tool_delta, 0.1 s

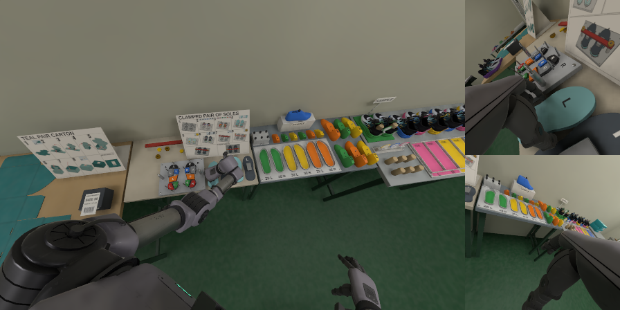R 388 698 -143, 0 100 0, 53 0 85, 96, tips 15 -12 123, 26 105 124, 5 106 125, -16 106 122, -40 102 103. L -121 930 313, 1 100 1, 99 -1 15, 44, tips 14 -6 124, 24 -87 126, 5 -43 74, -11 -40 66, -27 -37 59. Base. Head 32 64. Camera 949, 0 90 44, 100 0 0

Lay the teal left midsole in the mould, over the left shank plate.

R500500500 L499499502501500500494t502497500i500505500m500500500r500500500l500500499
